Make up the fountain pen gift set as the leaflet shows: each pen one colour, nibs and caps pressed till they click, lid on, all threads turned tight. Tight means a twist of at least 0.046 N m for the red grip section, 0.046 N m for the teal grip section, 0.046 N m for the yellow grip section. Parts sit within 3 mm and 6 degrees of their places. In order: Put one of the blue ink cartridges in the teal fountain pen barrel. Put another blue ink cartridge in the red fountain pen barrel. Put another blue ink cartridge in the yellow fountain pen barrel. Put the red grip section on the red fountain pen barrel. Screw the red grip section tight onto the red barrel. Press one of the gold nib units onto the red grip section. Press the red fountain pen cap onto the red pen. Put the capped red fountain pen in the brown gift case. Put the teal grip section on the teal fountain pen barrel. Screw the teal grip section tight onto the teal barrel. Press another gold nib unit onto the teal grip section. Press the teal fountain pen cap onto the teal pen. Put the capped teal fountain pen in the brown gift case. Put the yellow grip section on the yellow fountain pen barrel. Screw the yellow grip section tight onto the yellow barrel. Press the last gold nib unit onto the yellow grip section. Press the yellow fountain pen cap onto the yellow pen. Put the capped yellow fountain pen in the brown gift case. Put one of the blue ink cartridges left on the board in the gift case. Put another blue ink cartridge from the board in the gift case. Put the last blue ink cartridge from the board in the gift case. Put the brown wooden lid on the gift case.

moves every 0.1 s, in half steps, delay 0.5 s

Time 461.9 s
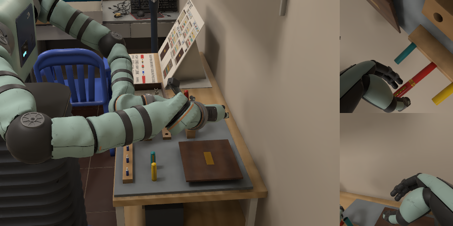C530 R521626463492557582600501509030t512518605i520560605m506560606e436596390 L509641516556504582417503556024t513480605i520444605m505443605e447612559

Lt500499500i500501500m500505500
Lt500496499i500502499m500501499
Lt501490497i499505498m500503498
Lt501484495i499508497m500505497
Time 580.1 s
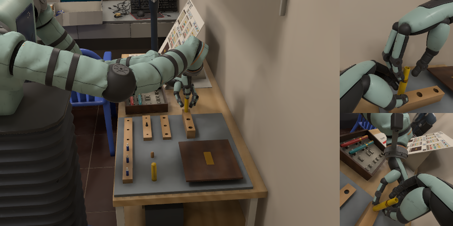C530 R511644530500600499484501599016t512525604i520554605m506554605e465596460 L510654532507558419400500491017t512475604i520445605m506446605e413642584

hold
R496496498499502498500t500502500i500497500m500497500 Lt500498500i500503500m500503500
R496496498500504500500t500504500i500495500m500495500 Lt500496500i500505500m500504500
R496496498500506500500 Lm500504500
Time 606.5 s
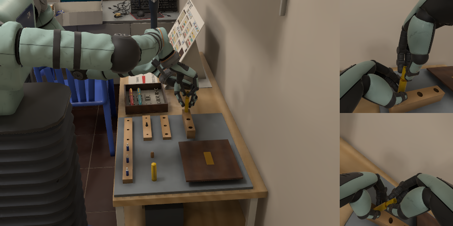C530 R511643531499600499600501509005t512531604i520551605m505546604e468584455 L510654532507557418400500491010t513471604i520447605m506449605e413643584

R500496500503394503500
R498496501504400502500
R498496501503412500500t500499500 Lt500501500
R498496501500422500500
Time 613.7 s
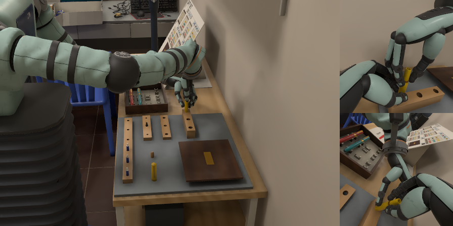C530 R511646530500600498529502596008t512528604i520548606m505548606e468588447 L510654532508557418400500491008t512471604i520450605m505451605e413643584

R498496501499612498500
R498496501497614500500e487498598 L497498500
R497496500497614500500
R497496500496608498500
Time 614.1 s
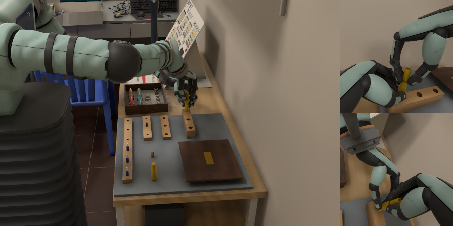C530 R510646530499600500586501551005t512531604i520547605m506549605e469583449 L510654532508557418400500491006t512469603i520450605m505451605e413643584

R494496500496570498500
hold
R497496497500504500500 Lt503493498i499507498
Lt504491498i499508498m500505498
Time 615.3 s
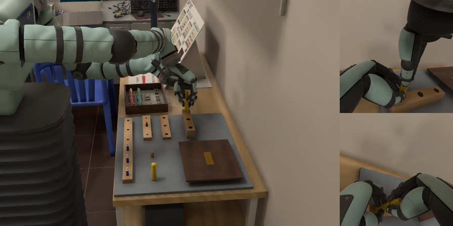C530 R510646531500600500582500443006t512530604i520547606m505549606e464584476 L510654533508557418400500491005t511468603i520449605m505452604e413643584

R498496494501388502500i500505500
R496496495501386502500m500501500e508504417
R497498497501386502500t501499500 Lt501501500m500498500
R499496498503394500500 Lt501502501
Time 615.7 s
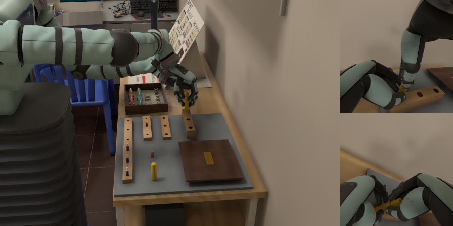C530 R511647531500600500597500475012t511527604i520550605m505552606e467583467 L510654532508557418400500491010t511471603i520447605m505450604e413643584

R500496497503402500500 Lt501503501i500499500m500497501
R502496499501404502500 Lt501503501
R502496499501400502500
R500496500503402500500
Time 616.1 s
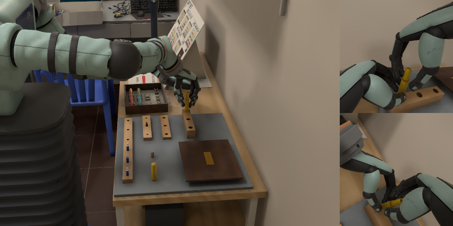C530 R510647530499600499582501557019t512524604i520555605m505556605e469584449 L510654532508557418400500491010t511471603i520447605m505449604e413642584

R498496501503414500500 Lt500501500
R498496501500424500500 Lt500501500
R497496500500436500500 Lt500502501
R494498500500464500500
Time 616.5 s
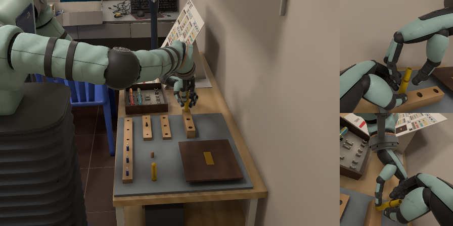C530 R511646530500600498520502598019t513524604i520555605m505555605e468590448 L510654532508557418400500491015t512474604i520446605m505446605e413643584

hold
hold
hold
hold
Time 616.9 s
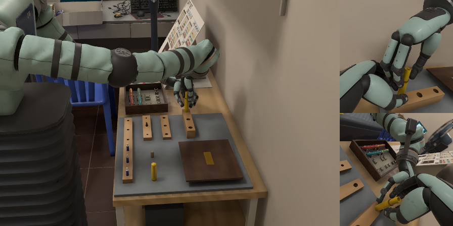C530 R511646530499600501462499592019t513524604i520555605m505555606e465592467 L510654532508557418400500491016t512475604i520446605m505446605e413643584

R495494497i500499500m500498500 L499498498t500497500m500501500
R493494498499504498500t500504500i500495500m500494500 L497498497503500500500t500493500i500504500m500505500
R493496498499506498500
R497496497500514500500i500495500m500494500 Lt500494500i500504500m500505500
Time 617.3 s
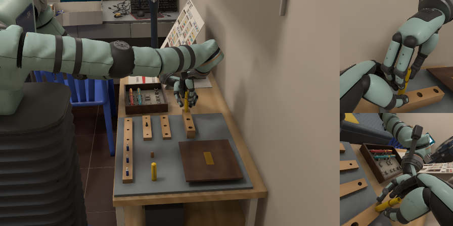C530 R511647530500600500458500591019t513524604i520555605m505555606e464591471 L510654532508557418400500491017t512476605i520446605m505446605e413643584

R499496498500548500500t500504501i500494500m500494500 Lt500499499i500505500m500501499
R497496497502582499500i500495500m500494500e518500395 Lt501496499i500501500m500501499
R493498495502594499500t500501500i500499500m500494500 Lt501490497i499503499m500504498
R495498497502596499500t501505498i499497499m500498498 L497496500t502484494i499505497m500507497
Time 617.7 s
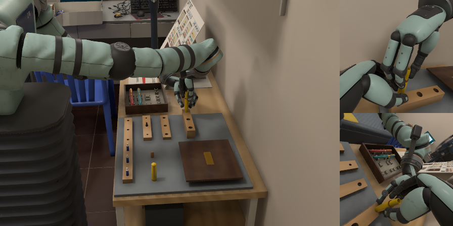C530 R511646530500600499460501592013t513526604i520552606m505551606e465592468 L510654532507558419400500491010t512472605i520448605m505449606e413643584

R494498500503596500500t502512496i499495498m499496497 Lt502482493i499507497m500508497
R493498501503594500500t503518493i498492497m499494495e505468496
R496498501502596499500m499493496e500496513
R498498501502604499500i498491496m500490495 Lm499508496
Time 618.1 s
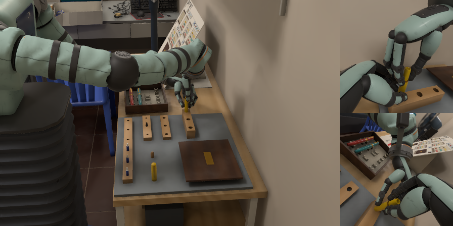C530 R511646530500600498512502599007t512527605i520548606m505546606e468590450 L510654532507558419400500491008t512471605i520450606m505450605e413643584

R500496500500610497500t506513495i498490496 Lt504484494
R500496500499612498500
R498498501499614498500t508512496e485498597
R497498503497614497500
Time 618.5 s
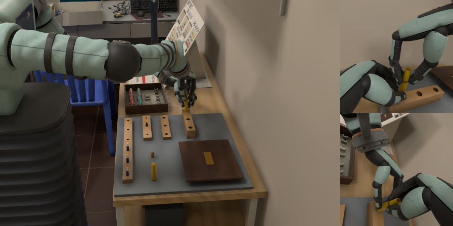C530 R510646530499600499575501566003t510532603i520548606m505546605e469583447 L510654532507558419400500491006t511469604i520450605m506450605e413643584

R497496503497606497500t506512496i498491497m499495498
R496496501499564498500
R496498498499522498500
Rt506511496
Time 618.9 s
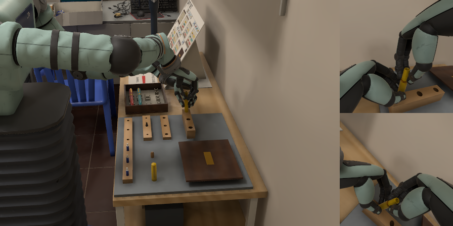C530 R510646530498600501599502487000t508533603i520547605m506542604e468583463 L510654532507558419400500491006t511469604i520450605m505451605e413643584

Ri498491497m499494497
Lt504488496i499506498m500506497
R498498501500494500500t505506498i499495498m499498498 Lt501496499i500502499m500502499
R498498501500490500500t504496501i500503499m500507500 L499496496t500501500i500499500m500499500
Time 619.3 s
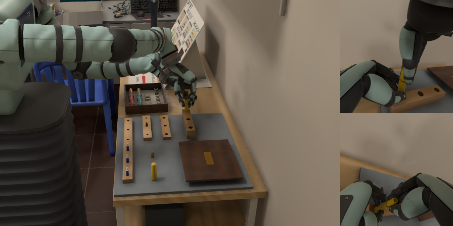C530 R510646531500600501580501440000t509535602i520547605m506543604e463583477 L510654532507558419400500491006t511469604i520450605m505451605e413643584

R497498500500492500500t504490502i500508500m500512501 Lt500501500i500499500m500499500
R497498500500488500500t505488502i500508500m501511501 Lt500502500i500498500m500498500
R499498498498452501500t505488502i499507500 Lt500502500i500497500m500498500
R497498497498410501500t502494501i499503500e526494417 Lt500503500i500496500m500496500
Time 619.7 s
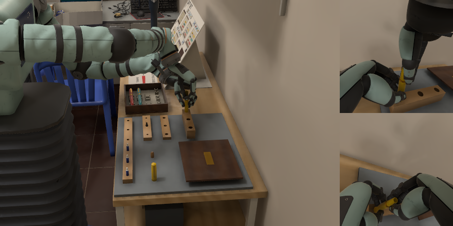C530 R510646531500600500581500442000t508535602i521547606m505543604e464583477 L510654533508558419400500491006t512469604i520450605m505450605e413643584

R496496495501390502500t500499500m500501500 Li500498500m500497500
R498496494501388502500 L497496497500500500500t501503500m500499500
R498496494501388502500i500499500
R497496497501388502500e502502435
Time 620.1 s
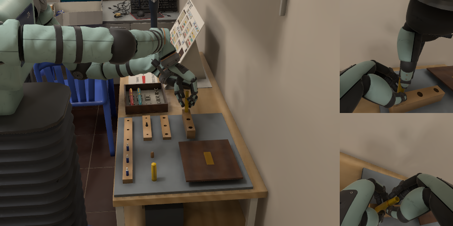C530 R510646531499600500591500458018t513524604i520555605m506554605e465583472 L510654532507558419400500491011t511472604i521448605m505448605e413643584

R499496498503394500500 Lt501501500m501500500
R502496499503402500500
R502496499503404500500
R502496499503400500500 Li499500500
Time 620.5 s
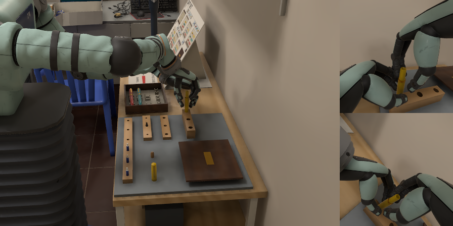C530 R510646531499600499591502540020t513523604i520556605m506555605e469584452 L510654532507558419400500491016t512475604i521445605m505446605e413643584

R500496500501402502500
R497496500501412502500
R498496501500420500500
R497496500500440500500
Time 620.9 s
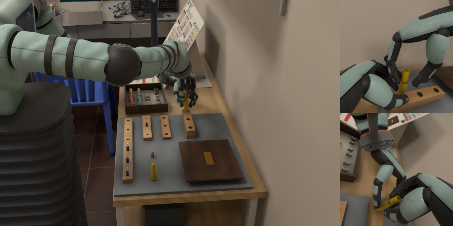C530 R510646530500600498537502593019t513523604i520555605m506555605e468587446 L510654532507558419400500491017t512476604i521445605m506446605e413643584

R493496498500472500500
hold
R496496495499500498500
hold
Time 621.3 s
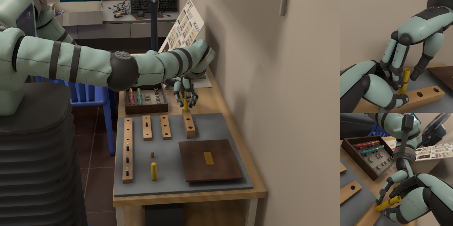C530 R511646530500600500469500595019t513523604i520555605m506555605e466592463 L510654532507558419400500491017t512476604i520445605m506446605e413643584

hold
R497498500t500502500i500497500m500498500 L499498498t500497500i500502500m500503500
R497498500500504500500t500504500i500495500m500495500 Lt500495500i500504500m500505500
R496496498500508500500i500495500
